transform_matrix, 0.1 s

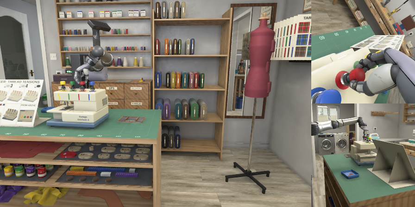R 197 -695 260, -1 0 -100, -97 -23 1, 22, tips 12 21 105, 21 55 106, 6 57 106, -8 36 47. Base. Camera 722 -1871 388, -7 98 -21, 100 8 0
matrix: 0.231 -0.973 -0.006 0.197 -0.973 -0.231 -0.003 -0.695 0.001 0.006 -1.000 0.260; gripper: 0.022; thumb: 0.012 0.021 0.105; index: 0.021 0.055 0.106; middle: 0.006 0.057 0.106; ring: -0.008 0.036 0.047
base: 0.000 0.000 0.000

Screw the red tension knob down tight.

matrix: 0.222 -0.975 -0.003 0.197 -0.975 -0.222 -0.002 -0.694 0.001 0.003 -1.000 0.259; gripper: 0.027; thumb: 0.012 0.019 0.105; index: 0.021 0.059 0.106; middle: 0.006 0.060 0.106
